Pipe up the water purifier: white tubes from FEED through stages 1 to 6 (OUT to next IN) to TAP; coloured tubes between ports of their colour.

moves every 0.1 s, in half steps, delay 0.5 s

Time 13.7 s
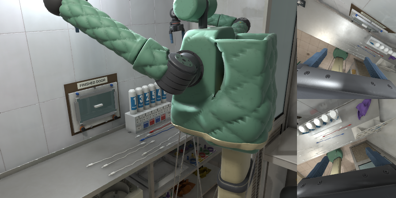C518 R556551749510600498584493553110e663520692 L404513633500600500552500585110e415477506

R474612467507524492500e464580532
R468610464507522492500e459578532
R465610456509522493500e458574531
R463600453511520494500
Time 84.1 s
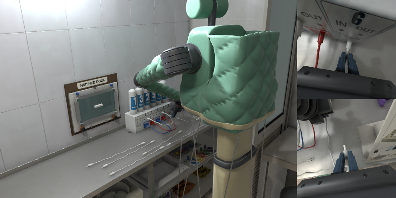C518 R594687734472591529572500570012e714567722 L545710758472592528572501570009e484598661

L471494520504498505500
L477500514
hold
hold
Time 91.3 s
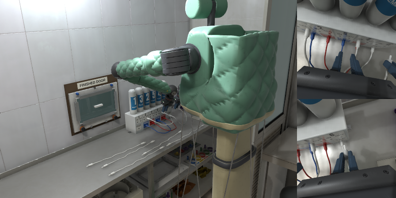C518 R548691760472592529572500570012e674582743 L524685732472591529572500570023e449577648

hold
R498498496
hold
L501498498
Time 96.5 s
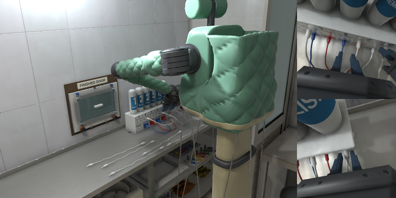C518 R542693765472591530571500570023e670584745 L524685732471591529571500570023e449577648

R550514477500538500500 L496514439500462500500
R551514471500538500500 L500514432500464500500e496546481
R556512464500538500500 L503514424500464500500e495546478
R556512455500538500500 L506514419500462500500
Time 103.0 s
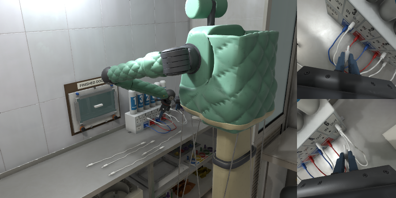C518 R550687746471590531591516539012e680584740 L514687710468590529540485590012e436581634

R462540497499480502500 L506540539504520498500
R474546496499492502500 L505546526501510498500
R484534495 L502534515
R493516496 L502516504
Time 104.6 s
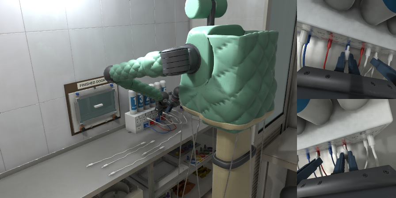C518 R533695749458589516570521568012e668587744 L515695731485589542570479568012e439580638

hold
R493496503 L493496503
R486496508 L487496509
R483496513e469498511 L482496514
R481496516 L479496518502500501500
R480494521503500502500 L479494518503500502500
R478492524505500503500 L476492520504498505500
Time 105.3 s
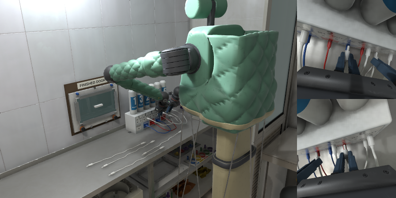C518 R533695749458589516570521568012e668587744 L515695731485589542570479568012e439580638

R477490526506502506500 L472492523506498506500
R475490529507504507500 L468490525507498507500
R479492527 L469492523
L473492521
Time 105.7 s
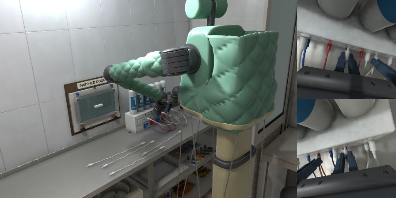C518 R530695752458590515570521568012e665586746 L512695734485589542570479568012e439580638

R488496516505502503500 L482492514
R493496507503500502500 L488494509505498503500
R500498500503500499500 L493494503503498502500
R503500495 L499496497502498501500
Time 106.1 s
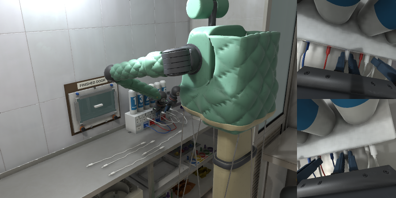C518 R529694754457589516570521568013e663587746 L510695735485589542571480568012e439580638

R503500492502500501500 L499496497
hold
hold
R501500494500500500512 L498496496502500501512
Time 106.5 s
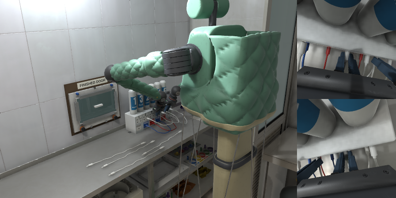C518 R528694754458589516570521568012e663586746 L510695735485589542570479568012e439580638

Le507500507
hold
L501496498500500500500
R500494496 L502496497
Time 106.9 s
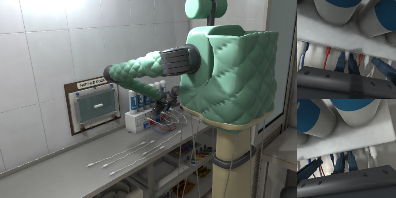C518 R528694754457589517570521569012e664587746 L510695735485589543570479568012e439580638

R505484496 L501484494
R508472495 L500472486500498500500
R509460489501506498500 L489460469500492500500
R508456479501514498500 L478458449499486502500
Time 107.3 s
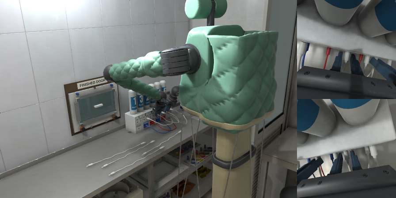C518 R529695753457589517570521568024e664587746 L510694735485589543570479568024e439579638

R503474469502526497500 L459476430498476503500
R495498459502534497500 L447500415496466502500
R486512451503538495500 L439514405494462501500e466516455
R483512447503538495500 L436514403494464501500
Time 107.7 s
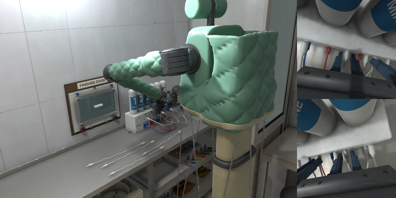C518 R530691753458589517570521568024e667585745 L510691734484589543569479569024e437577637

R479506442502534497500e442540502 L438512403496466502500
R478502437502530497500 L439512401496470502500
R476496433500528496500 L440510399496472502500
R473494426500526496500 L440510396496474502500
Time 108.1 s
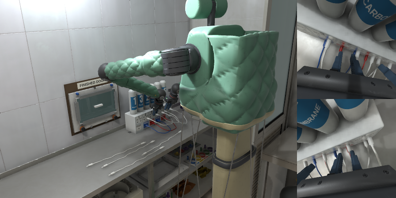C518 R530688747464590525583518553024e664590745 L501688719475590537555481581024e428576627

R471492430502526497500 L443508398496474502500
R472494428502524497500 L440508399494474501500e463502430
R473496426500524496500 L440508399496476500500e466500427
R473496429500524496500 L442508400497476501500e467500425
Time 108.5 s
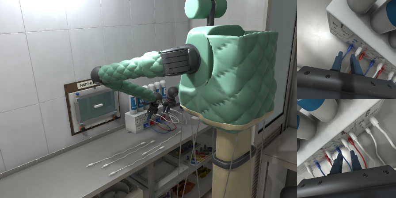C518 R526690735474590534593515532024e654598745 L488691699467590528535484592024e419579614

R470496427499526497500 L441510397497474501500
R472498428499526497500 L442508400497474501500
R472498428500526496500 L442508400496474500500
R473500429500526496500 L443508398496476500500
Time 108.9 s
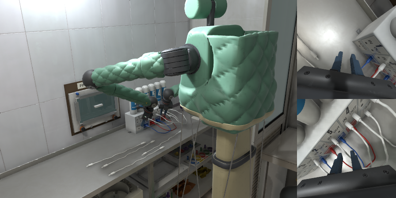C518 R520689721482591539598513515024e641606743 L476693678462591519518487598024e411579598

R473502429499526497500e420534476 L444508401496476500500e479492416
R474504428499526497500e408510485 L443508399496474500500e483490414
R473504429500526496500e395488494 L442508400496474500500e484490412
R475506430500526496500e395480494 L444508401497474501500e487492412
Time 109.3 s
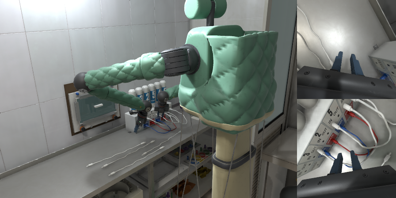C518 R514689706492591541599510496024e626616739 L464695657459591510500489599024e405580579

R475506430499526497500e397478492 L445508402497474501500
R475506430499526497500e397476488 L445508400496472500500
R479512432498528496500e402478484 L447510401496472500500
R482518435498530496500e405480478 L446510401496470500500
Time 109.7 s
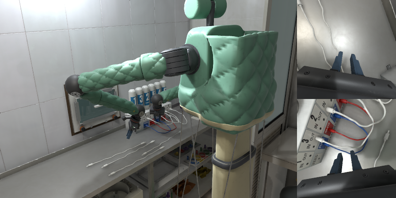C518 R508689691502591541597508478024e608619736 L451698636459591499481492598024e400578559

R484530438497534498500e419496471 L447510403497468498500
R486538439497536498500e438522459 L447510403495464497500e512500406
R489544446495534497500e447522460 L451512413495466497500e517510409
R491540454497530498500e454518464 L459510422497470498500
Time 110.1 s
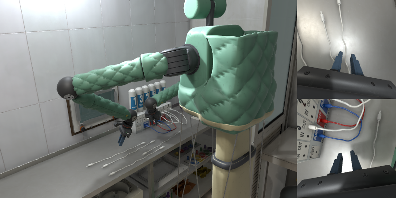C518 R502692677512591540591505460024e587614733 L439700616461591490463495593024e399575539

R492530467498524499500e468518473 L469506443497476501500
R497520479498514499500 L483502466497486501500
R501508494498506499500 L494498487498494499500
R503500499 L499496497500498500500
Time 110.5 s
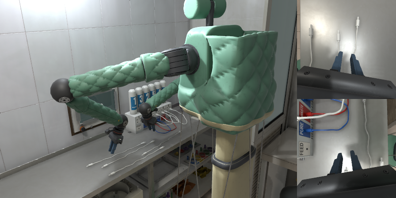C518 R498699664524591534579502439024e574616727 L428703596466592478442498581024e401574518

hold
hold
hold
hold
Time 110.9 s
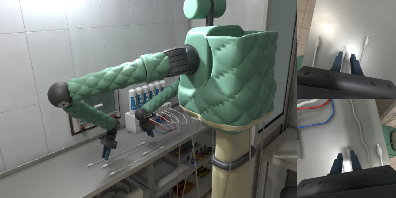C518 R496705658530591529569500428024e570619723 L422705585471591472431500572024e403573511

R503496499 L504496500
R504496500 L506496501
hold
R504498500
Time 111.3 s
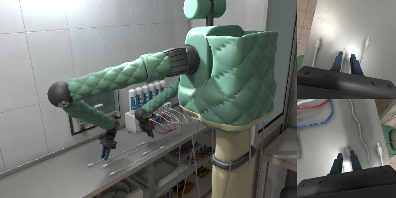C518 R497705658530591528569500428024e570619723 L421705585471591472430500572024e403573510

hold
hold
R503508499 L504508498
R503522499 L507522497
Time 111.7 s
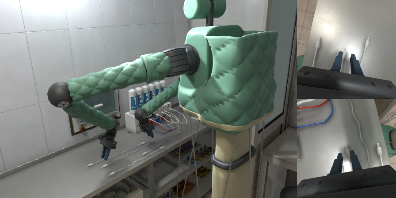C518 R497705658530591528569500428024e570619723 L422705585471591472430500572024e403574511

R506542499500498500500 L509542496
R506554499499496502500 L509554496
R506550499 L507548497
R503532499 L506532499
L503514499
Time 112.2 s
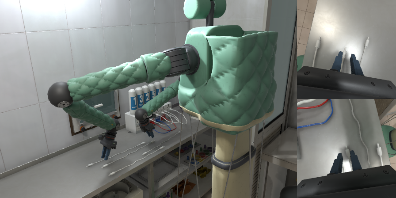C518 R497706658530591528569500428024e571620723 L422706585471591472430500572024e403575512

R503502499
hold
hold
R503500499500500500476 L503500499500500500476
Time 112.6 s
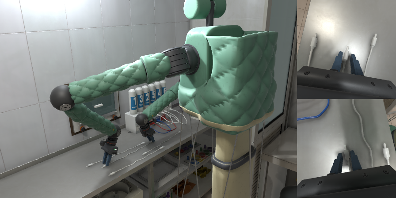C518 R497716658529591528570500429024e571624720 L423716585471591472430500572024e403580516

hold
hold
hold
hold
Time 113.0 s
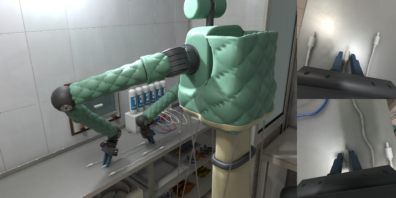C518 R497717657529591528570500429024e571624720 L423717585471591472430500572024e403580516

hold
hold
hold
R503494499 L503492499
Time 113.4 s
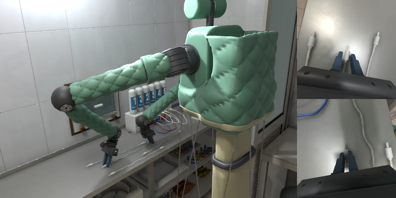C518 R497717657529591529570500429012e571624720 L423717585471591472430500572024e403580516

R503480499 L504480500e496488502
R499454502500496500500 L507454504500504500500e496476495
R493426503500486500500 L508426510500514500500e496464483
R489408507500476500500 L511408516500524500500
R487404513500466500500 L513404520500534500500
R486412519500462500500 L514410527499538502500
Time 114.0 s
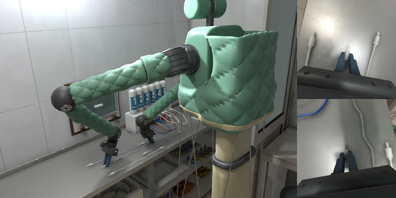C518 R497717657529591528570500429012e571623721 L423717585471591472431500572012e403580516

R485426524500460500500 L516426536499540502500
R484444533501460498500 L520444548500540500500
R487464539501460498500 L522464559500540500500e488488542
R489478545500460500500 L528478569500542500500
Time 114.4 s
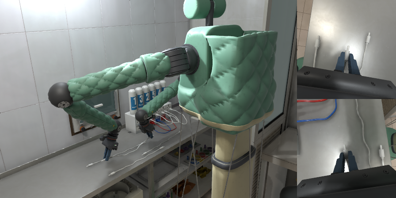C518 R495702659525591532579500438012e568613726 L424702587468592476440500580012e403571510

R489490548499460502500 L531488576500542500500
R491496549500458500500 L536496579500542500500
R491496544500460500500 L535498581502540501500
R491496544500460500500 L536498582502540501500e490506584
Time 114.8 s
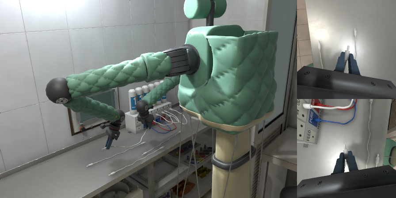C518 R492688664515591538593500463012e566599732 L428688596462591486465500594012e402567511

R490496543499460502500 L537496584500540500500e490498588
R490498543499460502500 L539496588500540500500
R490498543500460500500 L543496590500540500500
R489502540500458500500 L546496592500542500500
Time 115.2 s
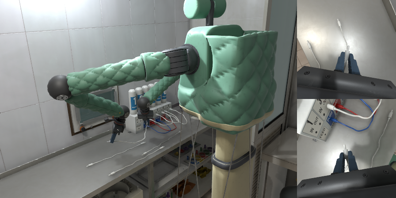C518 R489687674504591541600499492012e569590737 L434687612459591498495500600012e399569525

R488504538500460500500 L544494591500542500500e502496591
R490514531500460500500 L545494590501540498500e505492590
R486522527500458500500 L547492591501540498500e508492590
R487536520499460502500 L548492586500540500500e510492586
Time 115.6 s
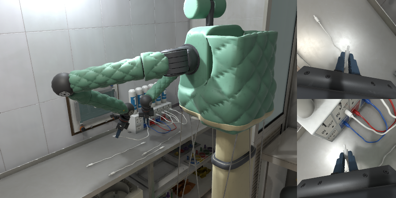C518 R486687683492591540598500521012e573582742 L441687629460591509523500597012e398569543

R485544517499462502500 L546490585502540501500e512490583
R486558515500468500500 L540494572502532501500
R486568510500480500500 L521502549500520500500
R491564506 L507508526
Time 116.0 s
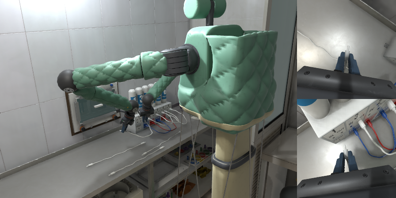C518 R483689691481591536588499548012e576577744 L450686649465591520550500586012e399568560

R494546501 L501506513
R498528499 L501502506
R501510498
hold
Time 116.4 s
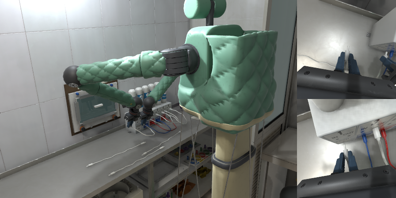C518 R480700694473592530573499569012e576580743 L458685665471591529570500571012e401566574

hold
hold
hold
R496496507502498501500
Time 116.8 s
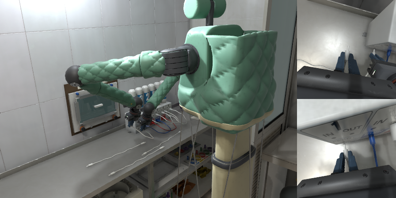C518 R478709695472591529572500570012e575585741 L457687668472591529571500570012e401567575

R490496513
R485496517
R484496518 L503498499
R483494523501500503500
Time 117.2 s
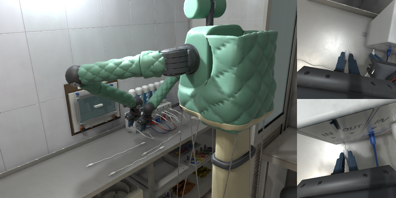C518 R478710695472591529572500569012e575585741 L458687668472591529571500570012e401567576

R480492528504500505500
R479492529507500507500
R474490534509502508500
R479490529
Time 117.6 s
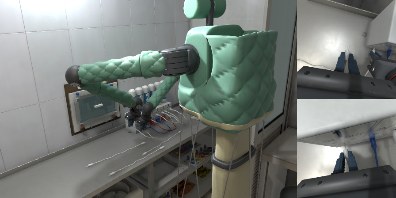C518 R476710697472591529571500570012e574585741 L458687668472591529571500570012e401567575

R480490528
R486492522506500506500
R493492515505500503500
R499494506503500502500
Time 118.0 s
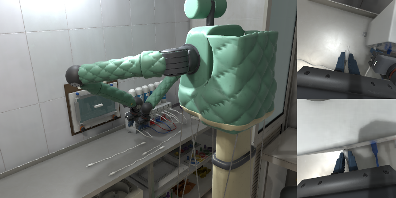C518 R474709699471591529571500571012e574585741 L458687667471591529571500570012e401567575

R503494502
R504496500502500501500
hold
hold
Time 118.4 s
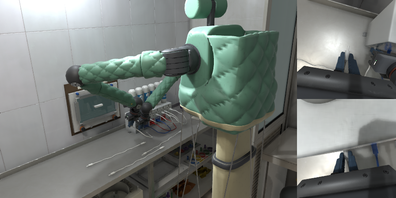C518 R474709700471591529571500570012e574585741 L458687668472591529571500570012e401567576

hold
R504496500502500501512
hold
hold
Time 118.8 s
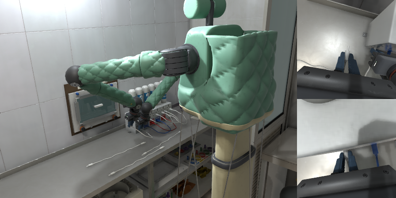C518 R474709700471591529571500570012e574585741 L457687668472591529571500570012e401567576

hold
R501494498
R503484495
R509470496 L504498500
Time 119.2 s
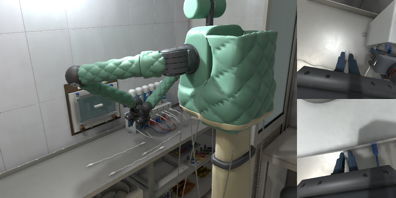C518 R474709700471591530571500570024e574585741 L458687668472591529571500570012e401567576

R525450501 L514498511
R543438510 L526498526
R569440526 L545498549
R587450542 L556498568
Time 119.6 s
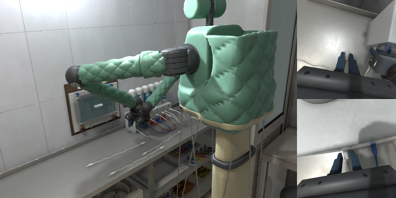C518 R474708699471591530571500570024e574584741 L458687668472591529571500570012e401567575

R594456549498500499500e585454534 L563500577e535516595
R592456548e585452530 L564502575e537516592
R582458542e580456524 L553512566e539524581
R571460537 L542524554
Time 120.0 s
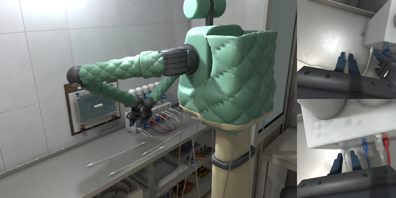C518 R482697702471591530571500570024e583576747 L462687673472591529571500570012e403569582

R542470524 L520528532
R518480509 L504526512
L496516502
hold
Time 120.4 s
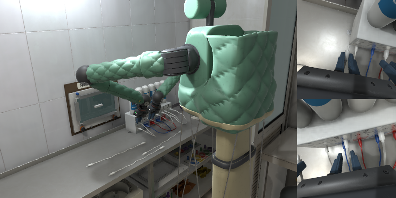C518 R500689712471591529571500570024e602566753 L474689689471591529571500570012e411573600

hold
hold
hold
hold
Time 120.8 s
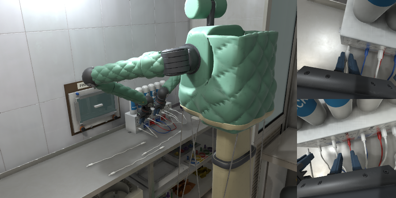C518 R506685715471591529571500570024e609563755 L477694694471591529571500570012e414577605

L500498496
L499498494
hold
hold
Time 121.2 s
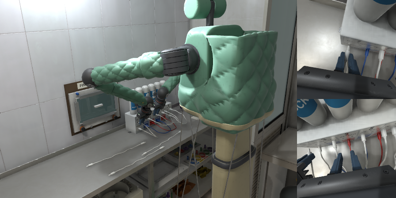C518 R506685715471591529571500570024e609563755 L477695694471591529571500570012e414577605

hold
hold
hold
L495496504
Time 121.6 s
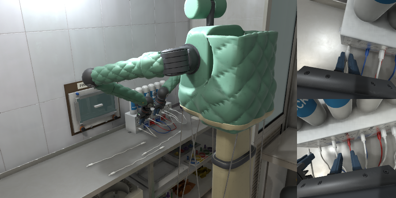C518 R506685715471591529571500570024e609563755 L477695693471591529571500570012e414577605

L487496509
L482496514
L481498516502500501500
L479496518503500502500
L474492524504500505500
R499498497 L471492524506500506500
